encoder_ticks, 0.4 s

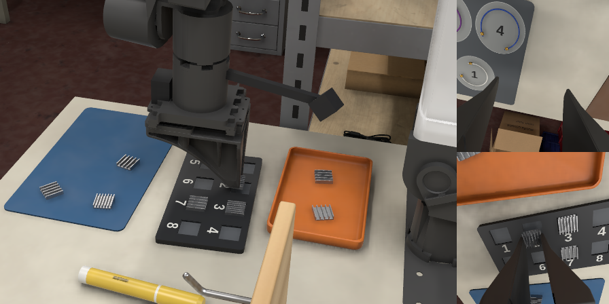R joints -6 2 125 51 89 -11, 285 -331 24, 4 1 -100, -8 100 0, 19. L joints 0 21 82 73 87 2, 396 290 109, 6 -5 -100, -2 100 -5, 75. Camera 160 218 454, 19 -79 -58, -97 -25 1
1977,2067,3472,2626,3064,1926,19,2047,2283,2986,2883,3037,2065,75

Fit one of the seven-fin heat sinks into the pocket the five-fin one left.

1977,2067,3482,2626,3061,1926,16,2047,2283,2986,2883,3037,2065,75
